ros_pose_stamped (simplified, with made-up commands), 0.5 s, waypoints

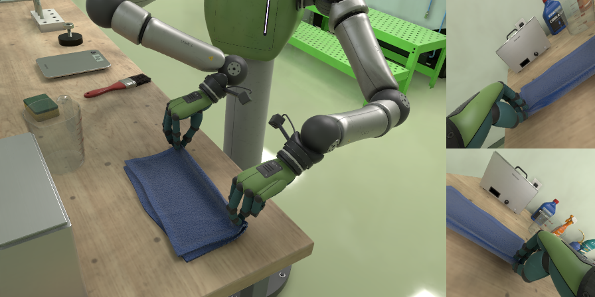R 485 -33 944, 21 -18 -96, 73 -62 27, 0, tips 16 32 124, 22 48 125, 5 47 125, -12 47 122, -28 49 109. L 659 186 945, 23 -19 -95, -73 61 -30, 0, tips 16 -38 125, 25 -53 126, 5 -52 126, -10 -43 56, -22 -42 51. Camera 1219 337 1511, -77 -26 -58, -36 93 5
right_pose: {position: {x: 0.4847, y: -0.0326, z: 0.9439}, orientation: {x: 0.898, y: 0.417, z: 0.058, w: 0.126}}
right_gripper: {position: 0.0004}
right_thumb: {thumb_x: 0.0158, thumb_y: 0.0321, thumb_z: 0.1241}
right_index: {index_x: 0.0221, index_y: 0.0481, index_z: 0.1250}
right_middle: {middle_x: 0.0047, middle_y: 0.0471, middle_z: 0.1254}
right_ring: {ring_x: -0.0125, ring_y: 0.0466, ring_z: 0.1221}
right_little: {little_x: -0.0278, little_y: 0.0488, little_z: 0.1094}
left_pose: {position: {x: 0.6587, y: 0.1861, z: 0.9453}, orientation: {x: -0.421, y: 0.894, z: -0.138, w: 0.066}}
left_gripper: {position: 0.0000}
left_thumb: {thumb_x: 0.0156, thumb_y: -0.0377, thumb_z: 0.1254}
left_index: {index_x: 0.0247, index_y: -0.0530, index_z: 0.1263}
left_middle: {middle_x: 0.0048, middle_y: -0.0520, middle_z: 0.1255}
left_ring: {ring_x: -0.0099, ring_y: -0.0427, ring_z: 0.0561}
left_little: {little_x: -0.0218, little_y: -0.0417, little_z: 0.0509}

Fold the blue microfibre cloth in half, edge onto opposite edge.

right_pose: {position: {x: 0.4670, y: -0.0187, z: 0.9287}, orientation: {x: 0.897, y: 0.416, z: 0.060, w: 0.138}}
right_gripper: {position: 0.0000}
right_thumb: {thumb_x: 0.0165, thumb_y: 0.0488, thumb_z: 0.1190}
right_index: {index_x: 0.0199, index_y: 0.0375, index_z: 0.1204}
right_middle: {middle_x: 0.0050, middle_y: 0.0424, middle_z: 0.1223}
right_little: {little_x: -0.0278, little_y: 0.0487, little_z: 0.1094}
left_pose: {position: {x: 0.6412, y: 0.2013, z: 0.9299}, orientation: {x: -0.420, y: 0.894, z: -0.138, w: 0.070}}
left_thumb: {thumb_x: 0.0170, thumb_y: -0.0589, thumb_z: 0.1167}
left_index: {index_x: 0.0213, index_y: -0.0416, index_z: 0.1219}
left_middle: {middle_x: 0.0050, middle_y: -0.0427, middle_z: 0.1206}
left_ring: {ring_x: -0.0100, ring_y: -0.0429, ring_z: 0.0559}
left_little: {little_x: -0.0215, little_y: -0.0417, little_z: 0.0509}
